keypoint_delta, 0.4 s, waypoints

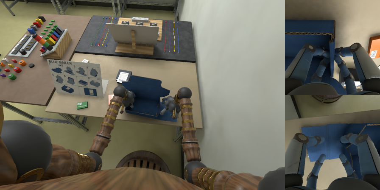R 195 966 417, -20 98 4, -53 -15 84, 75, tips 0 -47 179, 47 0 179, 0 47 179, -47 0 179. L -112 982 506, 10 96 27, -83 23 -51, 10, tips 0 18 172, 15 -2 165, 3 -12 171, -15 3 171. Base. Camera 1020, 0 87 50, 100 0 0

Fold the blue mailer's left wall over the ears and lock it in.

R475500510508502487493497513t500492500i509500500m500508500r494500500 L499502500509497505492502495t504497498i478504479m482516490r522479482 B500500500
